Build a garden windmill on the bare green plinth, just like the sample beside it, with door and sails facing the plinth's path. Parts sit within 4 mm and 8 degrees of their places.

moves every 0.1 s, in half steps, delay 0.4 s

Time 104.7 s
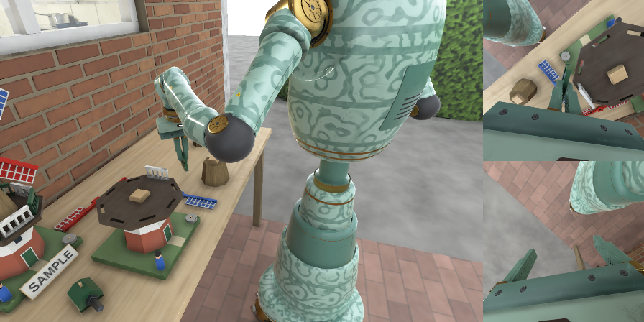C531 R619631531500600500424500435110e647576464 L455602425500600501410500457007e494556365

L500518500
hold
hold
hold
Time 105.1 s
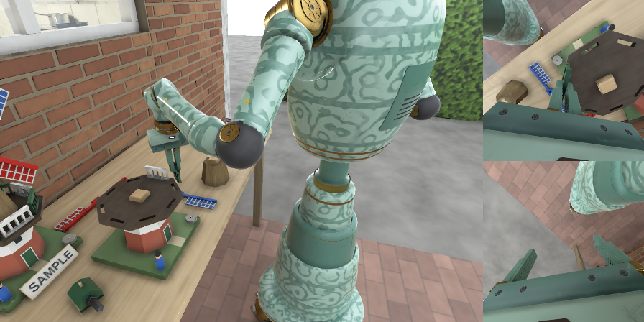C531 R619631531500600500424500435110e647576464 L451610419500600500412500452007e499559365

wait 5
L499498497
hold
hold
hold
L498500499
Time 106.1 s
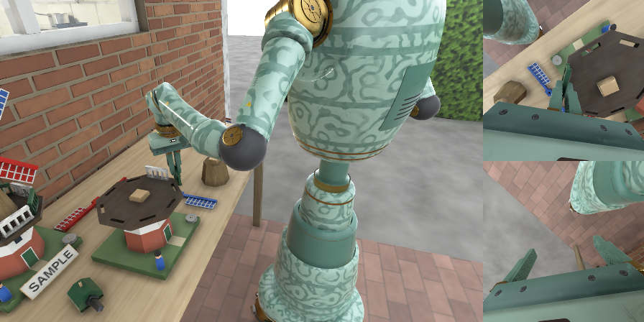C531 R619631531500600500424500435110e647576464 L451611419500600501412500452007e500561366

L494502498
L492502497498498499500
L492502497
L493504496
L493504496
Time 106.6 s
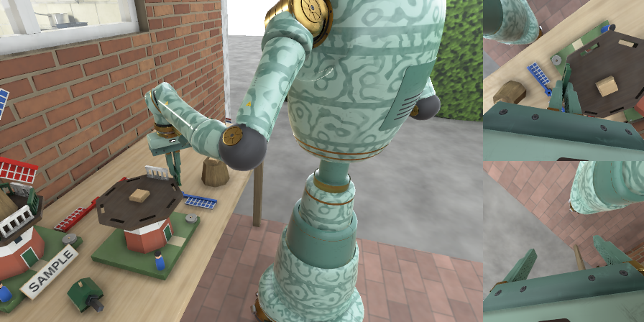C531 R619631531500600500424500435110e647576464 L451611419500600501412500452007e500561366

L495504496
L496508499
L498510499
L500510500
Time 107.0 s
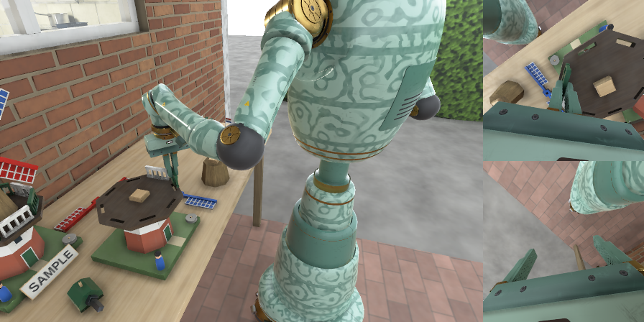C531 R619631531500600500424500435110e647576464 L449612418500600500413500451007e499561366

L502510501
L500510500
L500510500
L500510500
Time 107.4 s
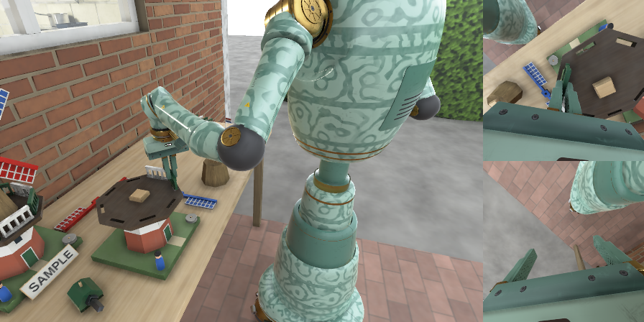C531 R619631531500600500424500435110e647576464 L448614418500600500413500451007e499561367

L500508500
hold
hold
hold
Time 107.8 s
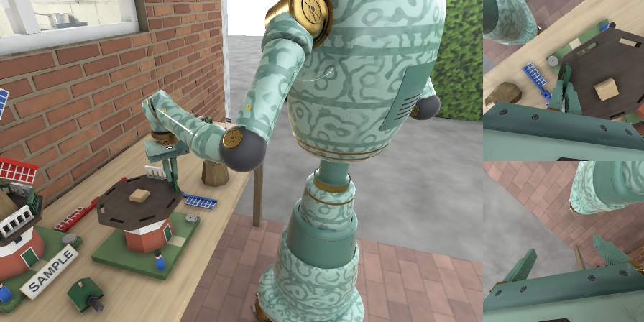C531 R619631531500600500424500435110e647576464 L448616418500600500413500451007e500563368

L500498500498500499519
hold
L500500500500500500500
hold
hold
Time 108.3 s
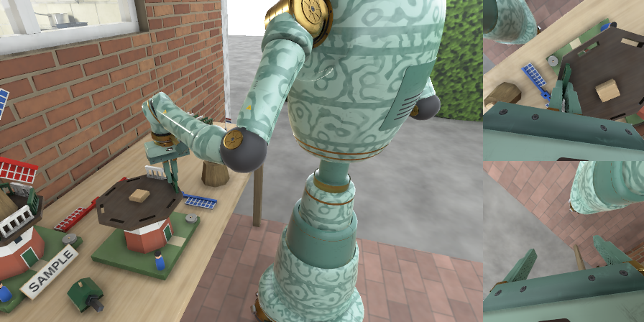C531 R619631531500600500424500435110e647576464 L448617418500600500413500451007e500563368

hold
L500484500
L499470502e492488493
L499462510500502500500e482484496
L492460525500506500500
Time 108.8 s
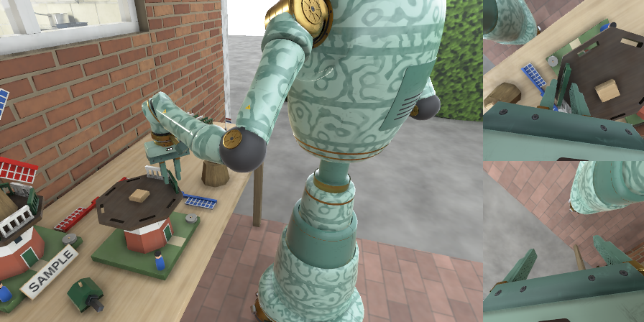C531 R619631531500600500424500435110e647576464 L448617418500600499413500451026e500563368

L483462551500510500500
L477464575500512500500
L473466586500514500500e423480548
L472474590502514501504e430492563
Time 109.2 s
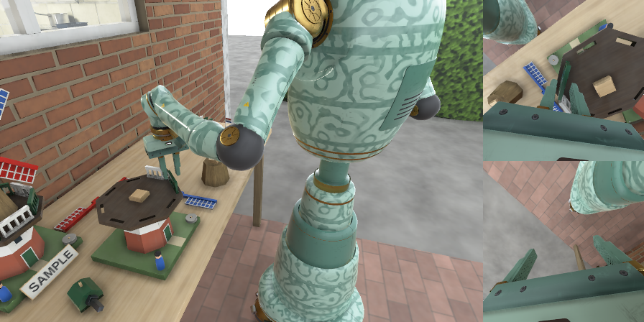C531 R619631531500600500424500435110e647576464 L448611419500600499412500452026e498561367

L472496590503514499500e450514574
L474522584503514499500e470534583
L479554569502514501500e498550575
L485578550502514501500e519556563
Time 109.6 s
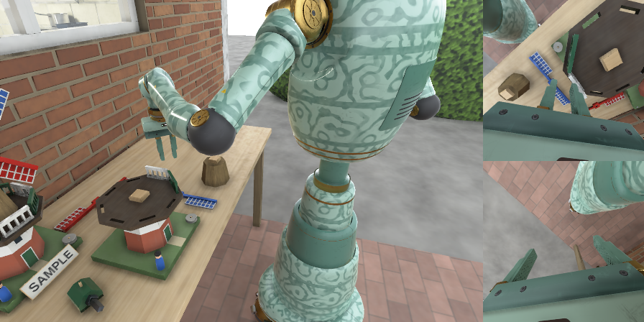C531 R619631531500600500424500435110e647576464 L443604433500600499408499460026e483555374

L492590531502514501500e530554548
L496590518501514503503
L499572508501512503500
L501548503501508503495
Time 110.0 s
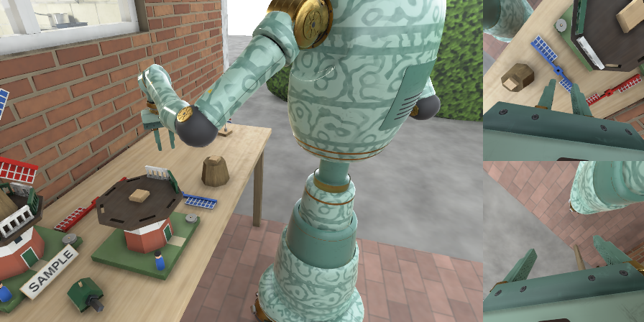C531 R619631531500600500424500435110e647576464 L438609450501600499405500469030e476561390

L502526501
hold
hold
hold
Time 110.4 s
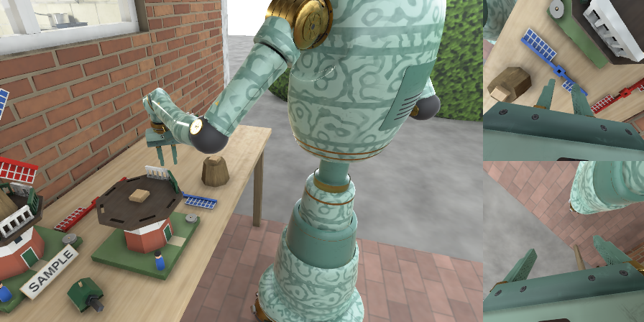C531 R619631531500600500424500435110e647576464 L436626454501600499402501478033e481570398

hold
hold
B501500498
B504500492
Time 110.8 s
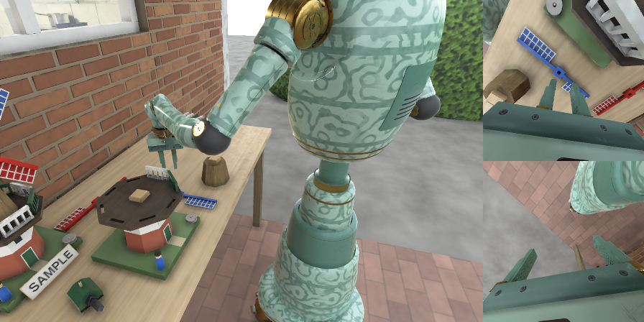C531 R619631531500600500424500435110e647576464 L436630454500600500402500480028e482571399

B509499483
B514499473
B519499465
B523498457
B527498449
B531498443
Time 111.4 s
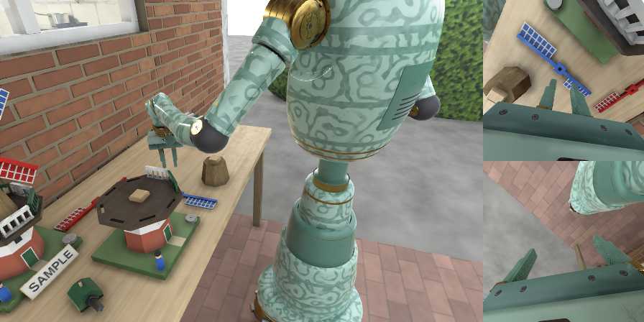C531 R620631531500600500422500437110e646576463 L436629459500600500402500482028e479571403

B533497438
B535496434
B536496433
B537496431
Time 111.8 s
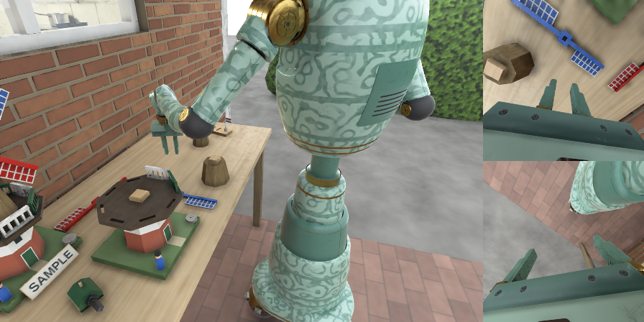C531 R624631533500600500415500447110e642576463 L432629486500600500400500495028e468571424

B536496431
B536497431
B534497436
B533497439
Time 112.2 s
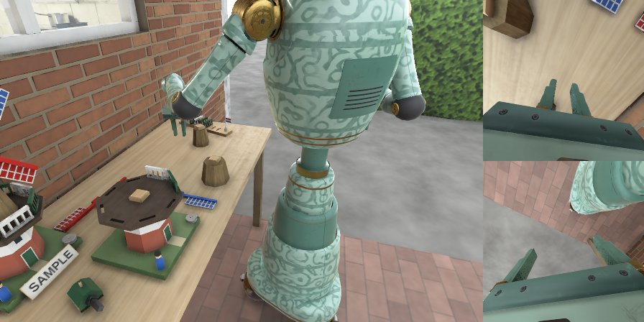C531 R630631536500600500406500465110e634576463 L433630527500600500401500515028e457571459

B530497445
B526498451
B522498459
B518499466
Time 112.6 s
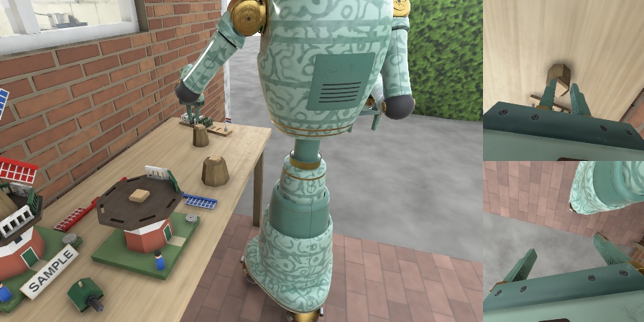C531 R638631537500600500401500485110e627576465 L443630569500600500406500535028e452571497

B513499475
B509499484
hold
hold
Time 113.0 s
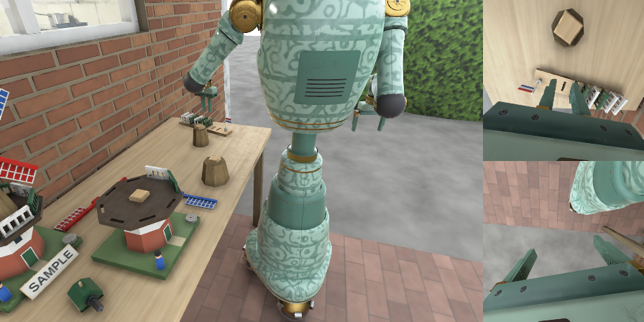C531 R644631537500600500400500500110e622576468 L456630598500600500412500548028e454571526

hold
hold
hold
L492514510
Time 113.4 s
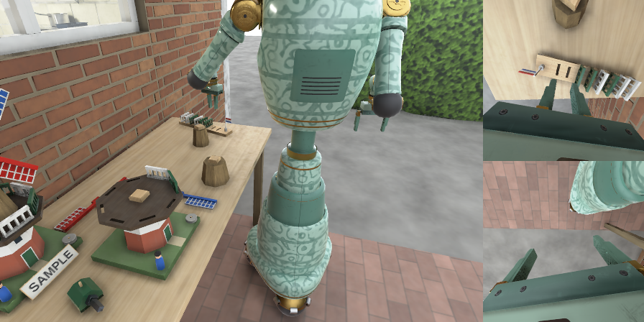C531 R646631537500600500400500505110e620576469 L461630607500600500415500553028e456571536

L480532521
L469550536500502500500
L461562546
L465556541
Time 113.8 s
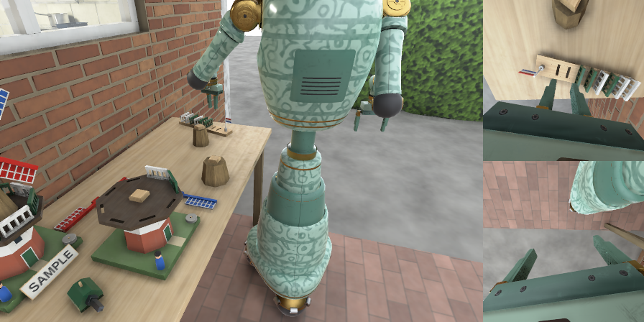C531 R646631537500600500400500505110e620576469 L461630607500600500415500553028e456571535

L475538530501502503500
L487518515
hold
hold
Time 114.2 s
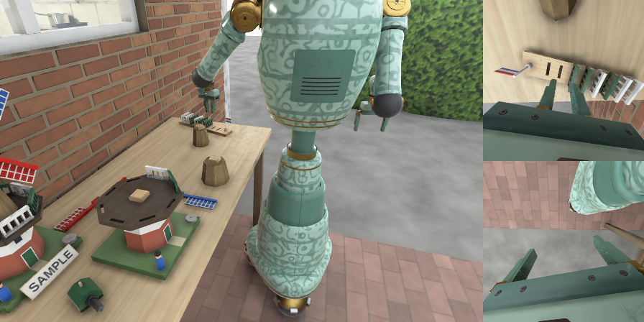C531 R646631537500600500400500505110e620576469 L455640614500600499415501553028e460571544

hold
hold
hold
hold
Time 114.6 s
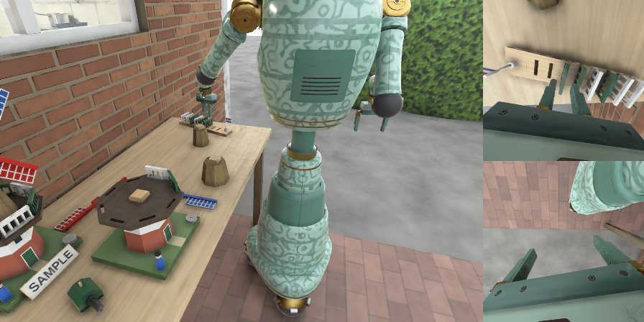C531 R646631537500600500400500505110e620576469 L451645618499600499416500554028e463570550

hold
hold
L499500502
hold
L501500503
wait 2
L502510501
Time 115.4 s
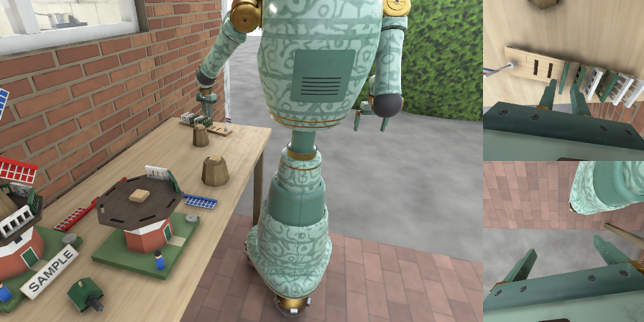C531 R646631537500600500400500505110e620576469 L451645618499600500416499554028e463570550

L502522501
L501532503
L499536502
L500532500
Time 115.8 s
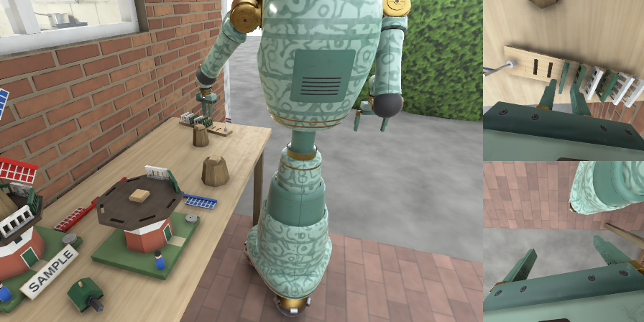C531 R646631537500600500400500505110e620576469 L451645618499600500416499554028e463570550

L500524500
L500514500
hold
hold
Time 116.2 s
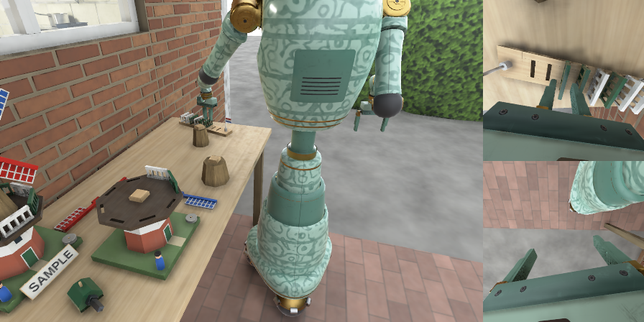C531 R646631537500600500400500505110e620576469 L452652618499600499416500554028e466570553

L501498498502500501472
hold
L500500500500500500500
hold
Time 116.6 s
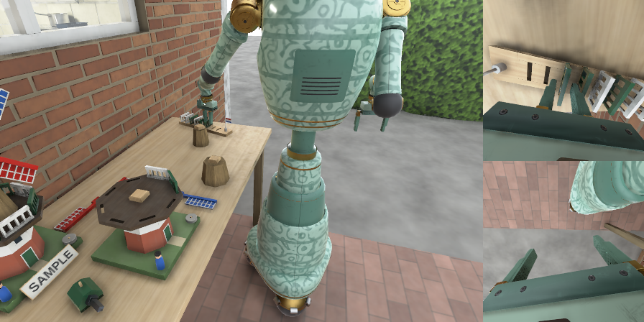C531 R646631537500600500400500505110e620576469 L451656619499600500416500554028e468570555

hold
hold
L500482500
L499460497
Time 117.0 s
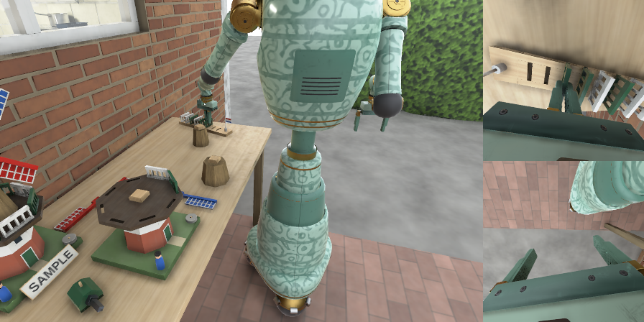C531 R646631537500600500400500505110e620576469 L451655618499600500416499554007e467570555

L496436486500504500500
L494418473499506497500
L489414450499508497500
L486420430498508499500
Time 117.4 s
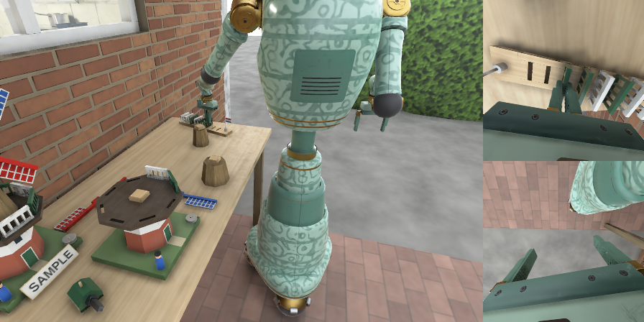C531 R646631537500600500400500505110e620576469 L452654619499600500416499554007e467570554

L483432414498508499500
L481444407498508499500
L479452400498508499500e450460405
L480458396496508499500e459458402
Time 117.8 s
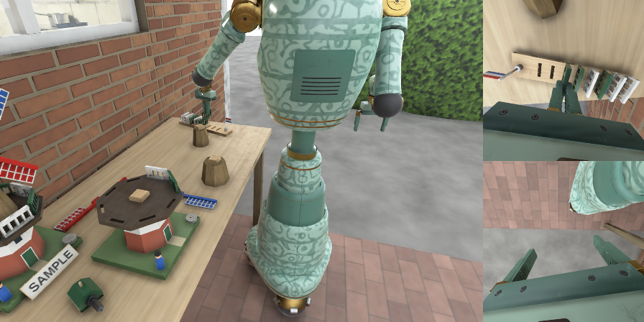C531 R646631537500600500400500505110e620576469 L450638613499600501418499557007e458570542

L481464394496508499500e472458402
L479470392498508499500e484460397
L479476392498508499500e502468395
L479480392498508499500e518476396
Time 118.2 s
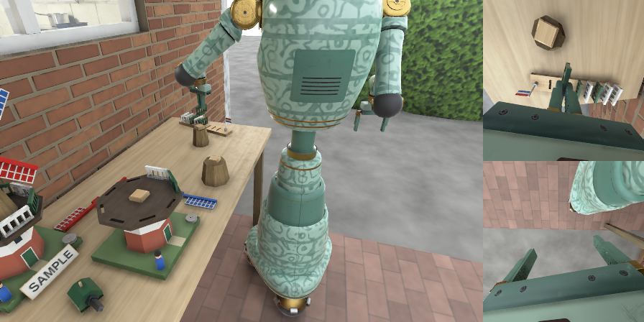C531 R646631537500600500400500505110e620576469 L447625593499600501422498562007e445563521

L478480391498508499500e530478398
L478484391498508499500e540480400
L478486389497508501500e560494404
L478488391499508502500e588518415
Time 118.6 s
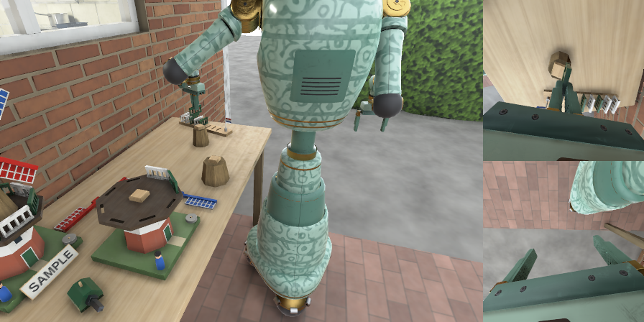C531 R646631537500600500400500505110e620576469 L443618571499600501425499567007e442555498

L476488389499508502500e599524426
L479490387498508499500e602528441
L481494388498508499500e601530458
L479496387497508501500e590518465
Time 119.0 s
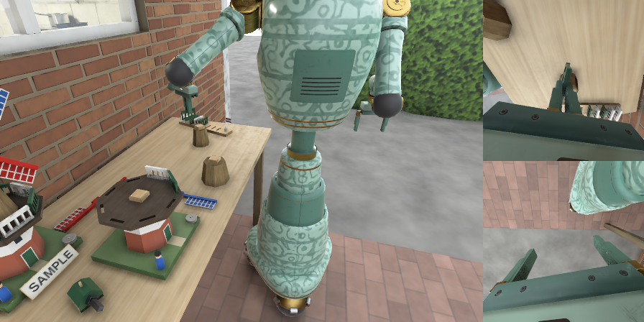C531 R646631537500600500400500505110e620576469 L438614548500600501430499571007e452552477

L479494387497508501500e580514476
L479494385498508499500e568506479
L480496390500508500500e552492477
L479494392499508502500e544498487
